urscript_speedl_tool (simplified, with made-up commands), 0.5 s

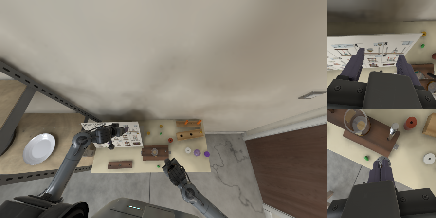R 27 820 -24, -20 94 28, 81 0 59, 7. L -289 744 189, 8 91 41, 98 0 -19, 69. Base. Head 11 66. Camera 1038, 0 91 41, 100 0 0

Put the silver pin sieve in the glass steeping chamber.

right: speedl(in_tool([0.199, -0.066, -0.036, -0.01, -0.01, 0.06]), a=5)
right: rq_move(255)
left: speedl(in_tool([0.000, 0.000, 0.000, 0.00, 0.00, 0.00]), a=5)
left: rq_move(69)
set_base([0.000, 0.000, 0.000])
set_head([0.00, 0.00])
